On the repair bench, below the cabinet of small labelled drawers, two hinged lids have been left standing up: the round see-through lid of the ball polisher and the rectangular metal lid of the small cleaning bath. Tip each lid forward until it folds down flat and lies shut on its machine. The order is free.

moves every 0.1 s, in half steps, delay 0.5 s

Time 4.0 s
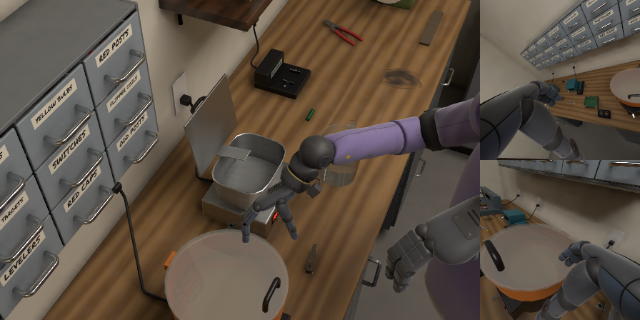C547 R512759437503589454400506506083t517489604i526592606m507592606e604728482 L555654348500600499595500533083t517511604i526408607m507408607e604615284

R504482507
R504468520501502501500
R496458544503506503500
R483452566504512504500e496480522
R472452583505516506500e490480519
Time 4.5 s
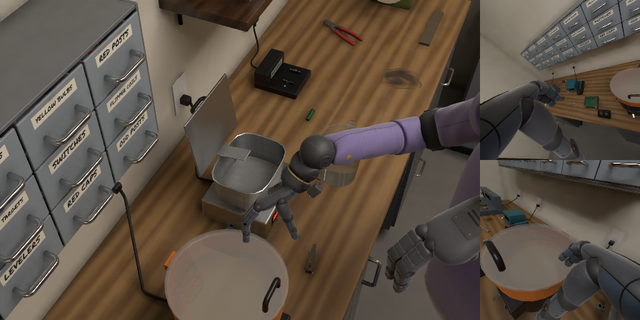C547 R512759437503589454400506506083t517489604i526592606m507592606e604728482 L555654348500600499595500533083t517511604i526408607m507408607e604615284

R465456590508516506500e487478519
R462458593508518506500e482476519
R459460592507518507500e481476517
R456462592508518509500e475478514
R453464592508520509500e471478512
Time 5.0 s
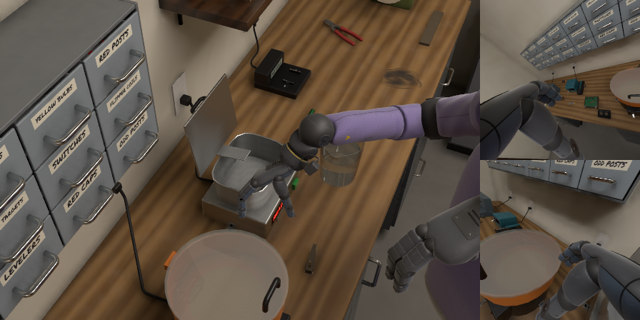C547 R509750449498590456401503512083t517489604i526592606m507592606e604724486 L555654348500600499595500533083t517511604i526408607m507408607e604615284

R450468592509522508500e467476511
R449474590509522508500e463476506
R445480586511522509500e457478500
R443490580509520508500e452480494
R441506566508518509500
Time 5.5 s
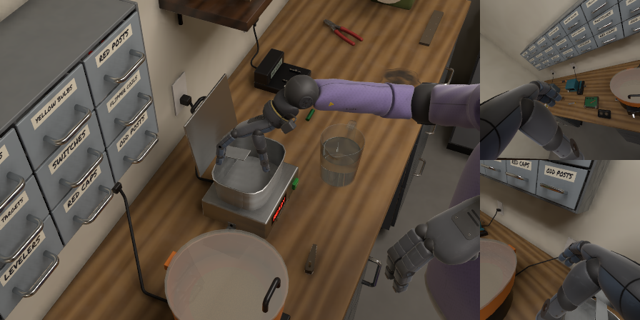C547 R495739477484592465405495530083t517489604i526592606m507592606e598717492 L555654348500600499595500533083t517511604i526408607m507408607e604615284

R443524548507516507500
R465542523505512506500e467496487
R488552505e488504492
R516548491501502501500
R537534481
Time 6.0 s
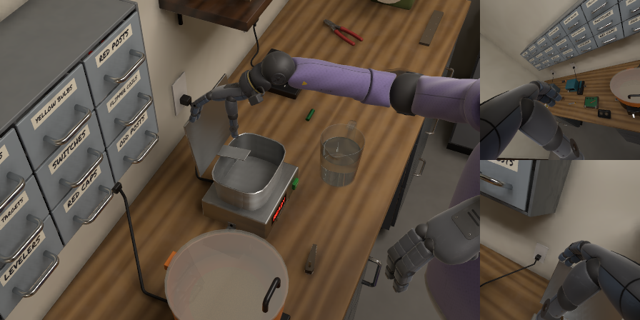C547 R479736500471593477413485547083t517489604i526592606m507592606e586711492 L555654348500600499595500533083t517511604i526408607m507408607e604615284

R553514472500500497500
R566500466498498494500
R576498462495496491500
R580504461494496490500e562512509
R582516460492496488500e561516502
